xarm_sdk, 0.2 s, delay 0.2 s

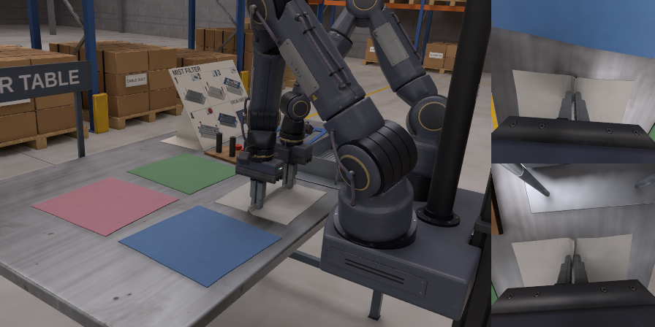R 385 -94 16, 0 0 -100, -100 -4 0, 4. L 379 76 16, 1 0 -100, 100 4 1, 4. Base. Camera -175 986 491, 52 -79 -33, -83 -56 5
right.set_servo_cartesian([385.3, -93.6, 15.7, -179.9, 0.0, -87.7])
right.set_gripper_position(34)
left.set_servo_cartesian([378.6, 76.0, 15.7, 179.7, 0.0, 92.2])
left.set_gripper_position(34)
base.move(0.0, 0.0, 0.0)

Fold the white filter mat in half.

right.set_servo_cartesian([384.5, -94.5, 33.4, -179.9, 0.0, -87.8])
right.set_gripper_position(0)
left.set_servo_cartesian([377.4, 77.0, 33.9, 179.8, 0.0, 92.4])
left.set_gripper_position(0)
base.move(0.1, 0.0, 0.0)
